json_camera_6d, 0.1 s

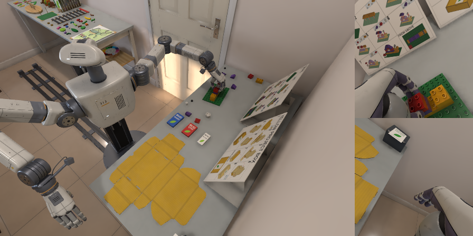R -404 359 749, 2 63 78, 66 58 -48, 96, tips 15 -12 123, 21 106 124, 4 106 125, -13 107 122, -28 104 102. L 266 -196 1262, 1 65 76, -89 -34 31, 25, tips 14 -25 124, 24 -65 125, 6 -66 124, -10 -43 56, -22 -42 51. Base. Camera 930, -2 -63 -78
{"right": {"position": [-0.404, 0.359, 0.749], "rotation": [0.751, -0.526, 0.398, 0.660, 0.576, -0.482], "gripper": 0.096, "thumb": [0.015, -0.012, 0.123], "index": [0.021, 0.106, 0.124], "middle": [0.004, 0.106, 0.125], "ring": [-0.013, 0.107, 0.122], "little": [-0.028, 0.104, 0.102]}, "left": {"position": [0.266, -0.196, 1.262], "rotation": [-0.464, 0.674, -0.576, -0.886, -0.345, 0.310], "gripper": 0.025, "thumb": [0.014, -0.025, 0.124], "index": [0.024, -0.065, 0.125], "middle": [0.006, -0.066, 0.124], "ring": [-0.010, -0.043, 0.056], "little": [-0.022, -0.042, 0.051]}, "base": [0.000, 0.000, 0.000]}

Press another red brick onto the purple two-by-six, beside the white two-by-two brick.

{"right": {"position": [-0.403, 0.360, 0.749], "rotation": [0.751, -0.526, 0.400, 0.660, 0.577, -0.481], "gripper": 0.096, "thumb": [0.015, -0.012, 0.123], "index": [0.021, 0.106, 0.124], "middle": [0.004, 0.106, 0.125], "ring": [-0.013, 0.107, 0.122], "little": [-0.028, 0.104, 0.102]}, "left": {"position": [0.265, -0.187, 1.274], "rotation": [-0.463, 0.674, -0.576, -0.886, -0.359, 0.292], "gripper": 0.010, "thumb": [0.019, -0.057, 0.112], "index": [0.021, -0.046, 0.118], "middle": [0.005, -0.053, 0.119], "ring": [-0.011, -0.043, 0.056], "little": [-0.022, -0.042, 0.051]}, "base": [0.000, 0.000, 0.000]}
